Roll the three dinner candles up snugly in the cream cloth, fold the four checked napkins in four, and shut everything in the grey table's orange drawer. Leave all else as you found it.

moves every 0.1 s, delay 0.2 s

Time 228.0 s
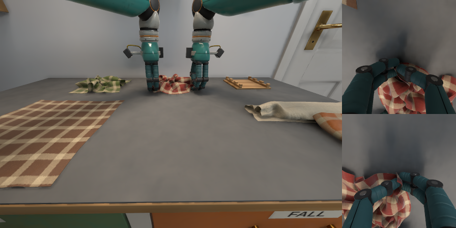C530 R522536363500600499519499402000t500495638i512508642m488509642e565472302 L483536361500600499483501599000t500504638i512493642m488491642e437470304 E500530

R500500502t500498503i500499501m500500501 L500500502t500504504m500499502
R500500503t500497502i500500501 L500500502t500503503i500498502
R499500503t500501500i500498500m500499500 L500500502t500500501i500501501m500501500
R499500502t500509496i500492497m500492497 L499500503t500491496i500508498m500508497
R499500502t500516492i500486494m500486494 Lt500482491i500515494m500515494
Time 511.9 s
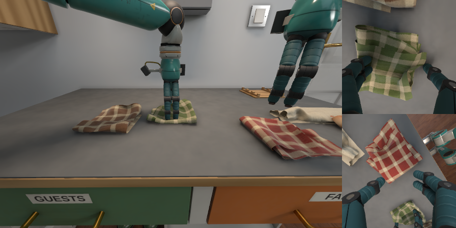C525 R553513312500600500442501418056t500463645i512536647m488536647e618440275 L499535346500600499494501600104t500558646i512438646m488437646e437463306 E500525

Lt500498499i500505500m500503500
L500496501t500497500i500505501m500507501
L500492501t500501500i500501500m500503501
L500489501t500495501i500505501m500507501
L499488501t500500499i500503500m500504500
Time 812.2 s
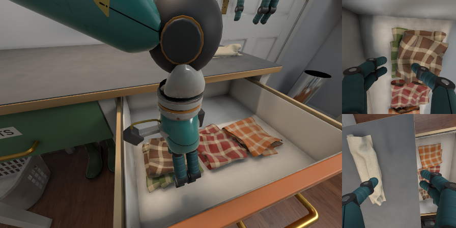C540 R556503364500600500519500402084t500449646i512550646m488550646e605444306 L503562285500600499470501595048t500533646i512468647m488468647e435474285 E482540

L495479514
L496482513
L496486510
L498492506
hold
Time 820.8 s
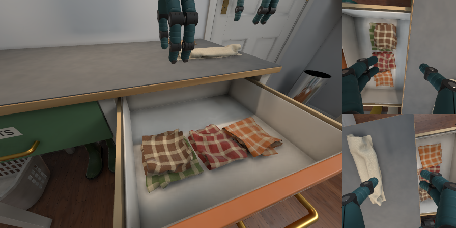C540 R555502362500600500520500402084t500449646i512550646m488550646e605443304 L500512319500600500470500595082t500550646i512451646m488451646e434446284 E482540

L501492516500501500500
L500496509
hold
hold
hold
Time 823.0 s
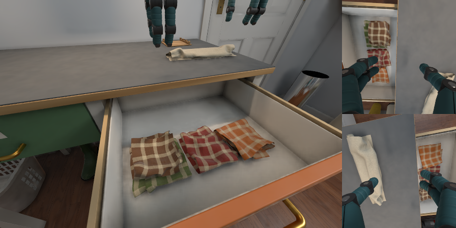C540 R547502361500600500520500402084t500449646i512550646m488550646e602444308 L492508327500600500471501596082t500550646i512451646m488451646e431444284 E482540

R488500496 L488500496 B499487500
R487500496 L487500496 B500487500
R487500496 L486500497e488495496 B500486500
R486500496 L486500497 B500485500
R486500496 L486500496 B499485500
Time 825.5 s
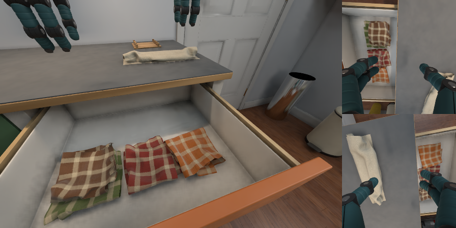C540 R503502353500600500519500402084t500449646i512550646m488550646e573445324 L448508320500600500472500596082t500550646i512451646m488451646e391441272 E482540

R485500496 L485500495 B499485500
R486500496 L486500495 B499485500
R486500496 L485500496 B499485500
R486500496 L486500497 B500486500
R487500496 L487500496 B500486500
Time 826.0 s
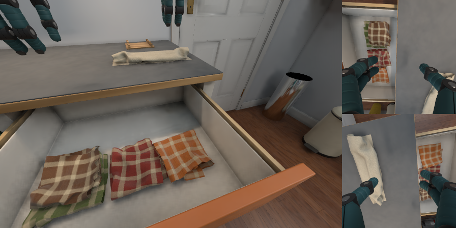C539 R499505346500600501520500402084t500449646i512550646m488550646e571448321 L444511312500600500471501596082t500550646i512451646m488451646e391444261 E482540

R487500496e488497501 L487500496 B500487500
R488500496e489497500 L488500496e493496492 B499487500
R488500497e491499500 L489500496 B499488500
R489500497 L489500497 B499489500
R490500497 L489500498 B500489500
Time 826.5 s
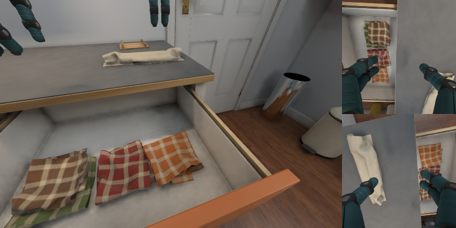C540 R493503345500600501520500402084t500449646i512550646m488550646e565446323 L438509311501600499470501595082t500550646i512451646m488451646e387442257 E482540

R490500498 L490500498 B500490500
R491500498 L492500497 B500491500
R492500498 L491500497 B500491500
R492500497 L492500498 B500492500
R493500498 L494500498 B499493500
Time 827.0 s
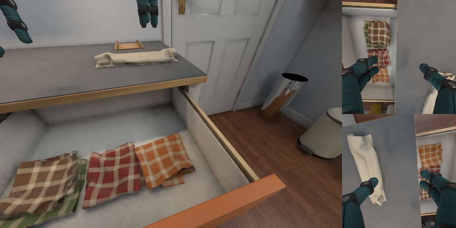C540 R487501343500600501519501402084t500449646i512550646m488550646e560444321 L432507309500600499471501596082t500550646i512451646m488451646e383440253 E482540

R494500499 L494500498 B499494500
R495500498 L494500498 B500495500
R495500498 L495500499 B500495500
R496500499 L496500500 B500496500
R497500499 L498500499 B500497500
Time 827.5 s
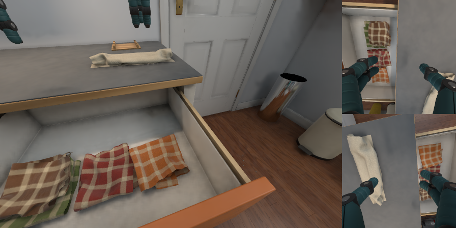C541 R481503343500600501519501402084t500449646i512550646m488550646e554447323 L426510309500600500471501596082t500550646i512451646m488451646e379442251 E482540

L498500499 B500498500
R498500500499500500500
L499500500
hold
hold
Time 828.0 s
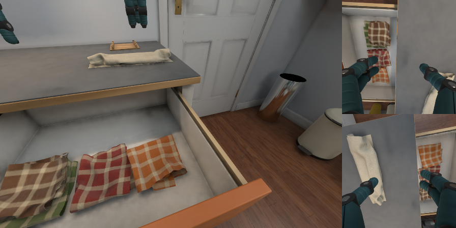C540 R482500342500600501519501402084t500449646i512550646m488550646e556443322 L428506308500600499471501596082t500550646i512451646m488451646e382439250 E482540

hold
E509492
E530473
E556450
E569438
E561446
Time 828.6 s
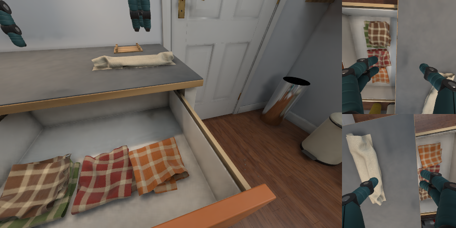C539 R484500342500600500518500402084t500449646i512550646m488550646e557444321 L429506309500600499473501596082t500550646i512451646m488451646e382439252 E483539

hold
hold
hold
hold
hold
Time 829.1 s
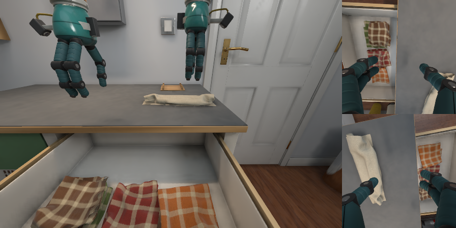C525 R515510341500600500489500401084t500449646i512550646m488550646e579454300 L452516325500600499501501600082t500550646i512451646m488451646e391449282 E500524

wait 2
R505501507501499500500t500501500i500499500 L506500510501500500500
R511502514501497500500 L513500521
R515504519502496500500 L519500530502500500500
R517504523502496500500 L521500534503500500500
R518504524502496500500 L522500535503500500500
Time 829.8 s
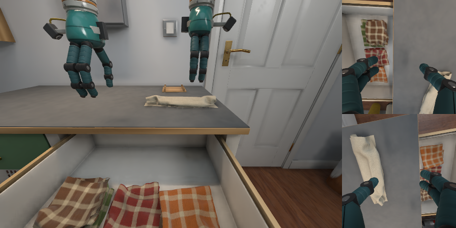C524 R518511343500600501490501400083t500450646i512550646m488550646e580454299 L456517330500600500502500600082t500550646i512451646m488451646e395450287 E500524

R518505524503496500500 L522500536
R517505522502497500500 L521500535502500500500
R516505521501498500500 L519500532
R514507519 L516501529502500500500
R513508517501500499500 L513502527
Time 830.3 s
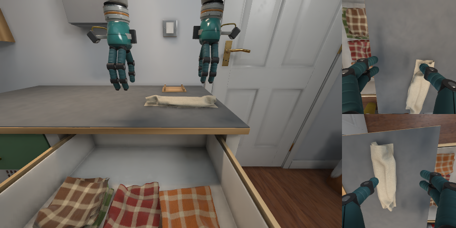C524 R527513356500600504498504400083t500450646i512549646m488550646e581456299 L468517349500600504502496600082t500550646i512451646m488451646e412453296 E500524

R512509516 L512505526
R512510515 L512507525
R511511514 L511508524
R510510512 L510507522
R508508510 L508506517
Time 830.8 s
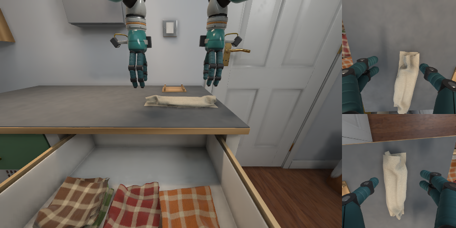C524 R535518366500600505498505400083t500450646i512549646m488550646e577459301 L475519364500600505502495600082t500550646i512451646m488451646e430457302 E500524

R506506508 L506505513
R503503504 L503503507
hold
hold
R500500500
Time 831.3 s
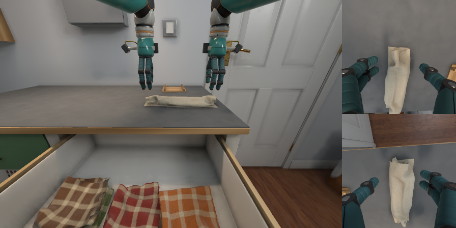C524 R538522370500600505498505400083t500450646i512549646m488550646e574462301 L479522372500600505502495600082t500550646i512451646m488451646e444461303 E500524

hold
hold
R499500500
hold
hold
hold
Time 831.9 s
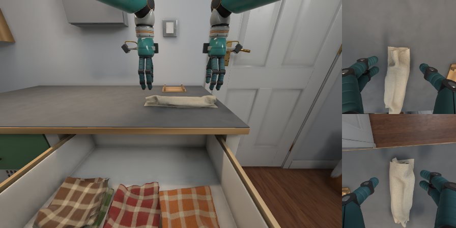C524 R538522370500600505498505400083t500450646i512549646m488550646e574462301 L479522372500600506502494600082t500550646i512451646m488451646e444461303 E500524

R500505500499501500500 L501505500499500500500t500499500i500502500m500502500
R500511499498502500500 L502511501498501500500t500495500i500505500m500505500
R500517499497502500500 L503517501498503500500t500499500i500502500m500502500
R501519499497502501500 L504518501498503500500i500499500m500499500
R501519498497502501500 L503519500499502501500
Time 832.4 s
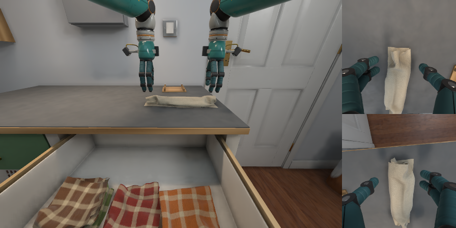C524 R538525370500600503497503400083t500450646i512549646m488550646e573463302 L480525372500600504503496600077t500548646i512454646m488454646e446463303 E500524

R500517499498502500500 L502518500499501501500
R500516500 L500516500
R500515500 L500514500
R500513500 L500513501
R500511500 L501511500
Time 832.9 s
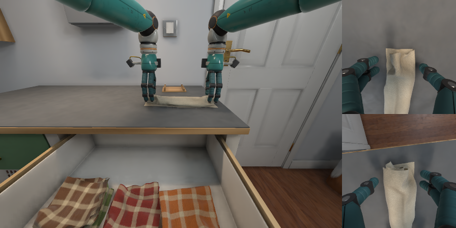C524 R539534370500600499494499400083t500450646i512549646m488550646e570469302 L481534372500600502506498600080t500549646i512452646m488452646e454469302 E500524

R501508500 L501508500
R500506500 L499506500
R500505500 L500505500
R500504500 L500504500
hold
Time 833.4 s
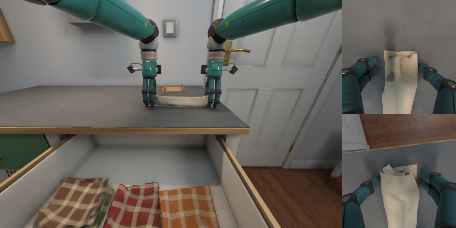C524 R538539369500600499494499400083t500450646i512549646m488550646e570471302 L481539372500600502506498600080t500549646i512452646m488452646e456472301 E500524

L500501500
Rt500502500i500497500m500497500 Li500501500m500501500
Rt500504500i500496500m500496500 Lt500496500i500504500m500504500
Rt500510500i500491500m500492500 Lt500491500i500507500m500507500
Rt500515499i500487500m500488500 Lt500488499i500510500m500510500
Rt500511499i500490500m500491500 Lt500490499m500510500
Rt500511498i500488499m500489499 Lt500503500i500499500m500500501
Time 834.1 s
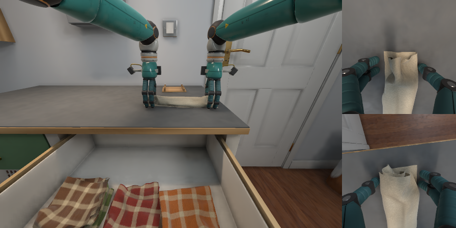C524 R538540369500600499494499400075t500454646i512547646m488546646e570472302 L481540372500600502506498600074t500545646i512455646m488454646e456472301 E500524

Rt500503500i500493500m500495500 Li500495500
Rt500497501i500498500m500499500 Lm500496500
Rt500497502i500499501m500499501 Lt500503500i500498500m500496500
Rt500499501 Lm500496500
Lt500499500m500499500
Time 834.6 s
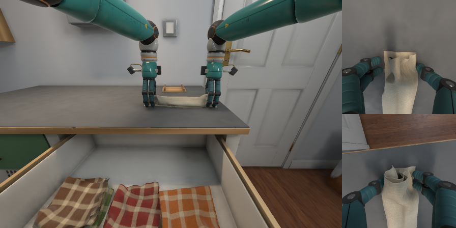C524 R538540369500600499494499400051t500466645i512534646m488534646e570472302 L481540372500600502506498600068t500543645i512457646m488459647e456472301 E500524

Rt500498500i500501500m500501500 Lt500495500i500503500m500503500
Rt500495500i500505500m500505500 Lt500492500i500506500m500506500
Rt500492500i500508500m500508500 L500501501t500491499i500508500m500508500
Ri500508500m500508500 Lt500502500i500501500m500499500
Ri500507500m500507500 Li500498500
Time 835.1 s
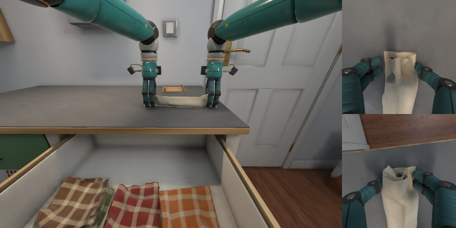C524 R539540370500600499494499400057t500462646i512536646m488536647e570472302 L481540372500600502506499600062t500539645i512460646m488460646e456472301 E500524

Ri500505500m500505500
Ri500505500m500504500
Ri500501500m500501500 Lt500499500i500500501m500500501
Rt500504499i500496500m500496500 Lt500495500i500503500m500503500
Rt500510499i500491500m500491500 Lt500492499i500506500m500506500
Rt500516498i500487499m500487499 Lt500499500i500501500m500501500
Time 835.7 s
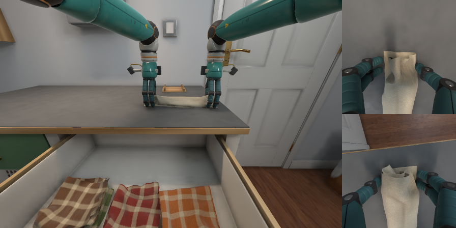C524 R539540369500600499494499400069t500457646i512543646m488543647e570472302 L481540372500600502506498600064t500541645i512461647m488459646e457473301 E500524

Rt500514498i500487499m500487499 Lt500501500i500501500m500503500
Ri500490499m500490499
Ri500494500 Lt500498500i500503500m500505500
Rt500499501i500499500m500499500 Lt500497500i500502500m500502500
Rt500493502i500505501m500504501 Lt500490499i500507500m500507500
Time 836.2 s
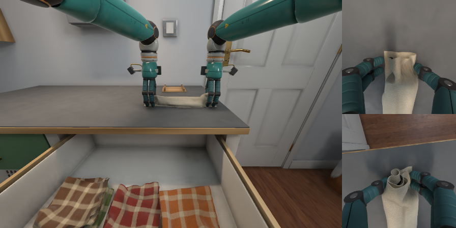C524 R538540369500600499494499400037t500474643i512528645m488528646e570472302 L481540372500600501506499600059t500538645i512463646m488461646e457473301 E500524

Rt500490502i500508501m500507501 Lt500484497i500512498m500512498
Ri500507501m500507501 Lt500485497i500513498m500513498
Ri500506501m500506501 Lt500507501i500497500m500499500
Rt500498500i500505500m500505500 Lt500513503m500494502
Ri500505500m500505500 Lt500515503
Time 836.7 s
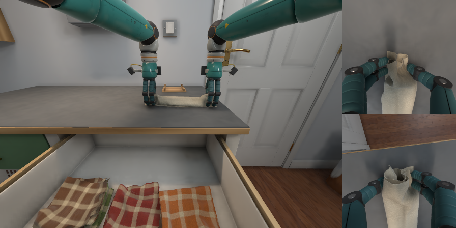C524 R539540370500600499494499400050t500465645i512532646m488533646e570472302 L481540372500600502506498600032t500523643i512474645m488473645e457473301 E500524

Lt500505501i500495501m500495501
Li500498501m500495501
Rt500502500i500498500m500498500 Lt500496500i500502501m500498501
Rt500507499i500495500m500495500 Lt500496499i500502500m500503500
Rt500514498i500490499m500490499 Lt500491498i500506499m500507499
Rt500518496i500486498m500485498 Lt500499500i500501500m500501500
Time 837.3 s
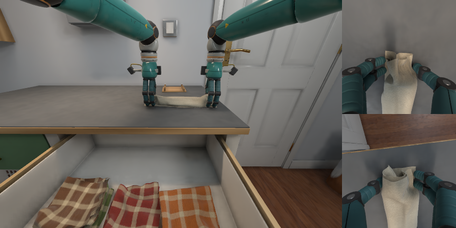C524 R539540369500600499494499400055t500464645i512536646m488536646e570472302 L481540372500600502506498600052t500536646i512466647m488467646e457472301 E500524

Ri500487498m500487498 Lt500499500i500502500m500501500
Rt500507499 Lt500498500i500502500m500502500
Rt500501501i500496500m500496500 Lt500493499i500505500m500505500
Rt500498502i500499501m500499501 Li500505499m500505499
Lt500493499i500506499m500506499
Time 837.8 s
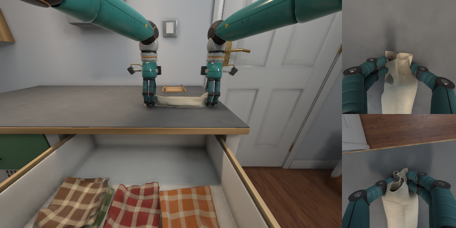C524 R539540369500600499494499400021t500483642i512521644m488522645e570472302 L481540372500600502506498600044t500531645i512469646m488470646e457473301 E500524

Rt500496502i500502501m500502501 Lt500493499i500507499m500506499
Rt500493502i500505501m500505501 Lt500496499i500504500m500504500
Rt500490501i500507501m500507501 Lt500499500
Rt500492501i500507501m500507501
Ri500506501m500506501 Lt500501501m500500501
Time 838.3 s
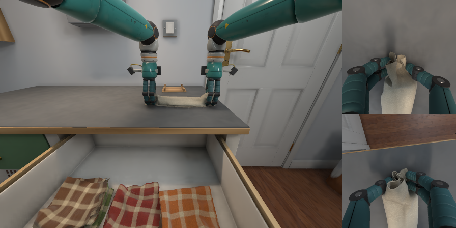C524 R539540370500600499494499400026t500479645i512522646m488522646e570472302 L481540372500600502506498600027t500521644i512477645m488478645e457473301 E500524

Ri500505501m500505501 Lt500501501
Ri500504501 Lt500501501i500499501
Rt500501499i500502500m500501500
Rt500505499i500497500m500497500 Lt500501500m500499500
Rt500510498i500493499m500493499 Lt500502500i500499500m500497500
Rt500513497i500490498m500489498 Lt500503500i500498500m500496500
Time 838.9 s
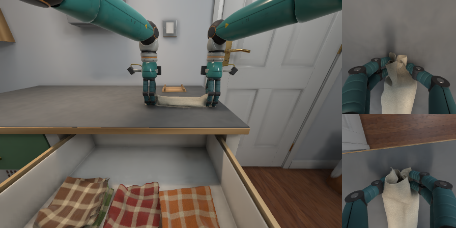C524 R539540370500600499494499400039t500472645i512528646m488528647e570472302 L481540372500600502506498600028t500523645i512477646m488478646e457473301 E500524

Ri500491498
Rt500504499i500495499 Li500497501m500498501
Rt500500501i500498500m500498500 Li500499501
Rt500498502i500501501m500500501 Lt500495499i500503500m500502500
Rt500494502i500504501m500503501 Lt500490497i500507498m500506498
Rt500493502i500505502m500505501 Lt500488497i500509498m500509498
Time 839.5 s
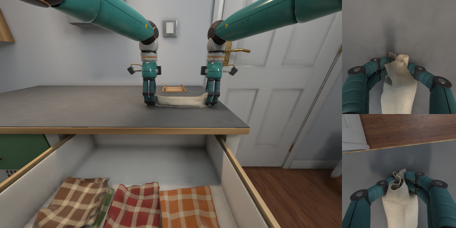C524 R538540369500600499494499400017t500484643i512518645m488518645e570472302 L481540372500600502506498600033t500526645i512476646m488476646e457472301 E500524

Rt500494501m500505501 Lt500492498m500507498
Ri500504501m500505501 Lt500498500i500503500m500503500
Rt500501500i500501501m500502501
Rt500505499i500498500m500498500 Lt500502502i500499501m500499501
Rt500508498i500495499m500494499 Lt500505502i500497501m500497501
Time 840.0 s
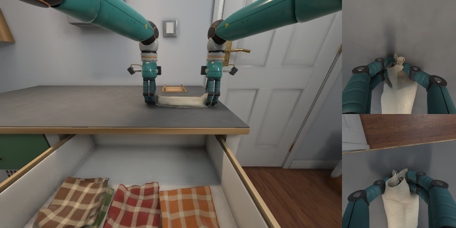C524 R539540370500600500494500400029t500476645i512521646m488523646e570472302 L481540372500600502506498600014t500515643i512484645m488483645e457473301 E500524

Rt500510497i500493498m500492498 Lt500506502i500495501m500496501
Rt500509497i500492498m500491498 Lt500502501i500498501m500498501
Rt500508497i500493498m500492498 Lt500501501m500499501
Rt500504499i500496499m500495499 L500501500t500496499i500503500m500502500
Rt500500501i500499500m500498500 Lt500492497i500506498m500505498
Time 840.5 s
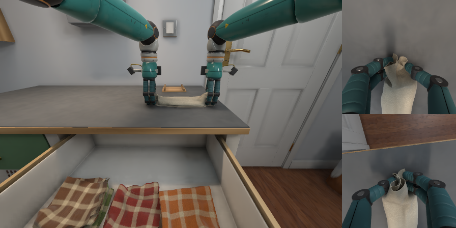C524 R538540369500600499494499400010t500487642i512514645m488515645e570472302 L481540372500600502506498600022t500520645i512481646m488481646e457473301 E500524

Rt500497502i500501501m500501501 Lt500491497i500507498m500506498
Rt500498502 Lt500493497i500506498m500506498
Lt500492497i500506498m500507498
Rt500502500i500498500m500498500 Lt500491497i500507498m500508498
Rt500510496i500492498m500492498 Lt500485493i500512495m500513495
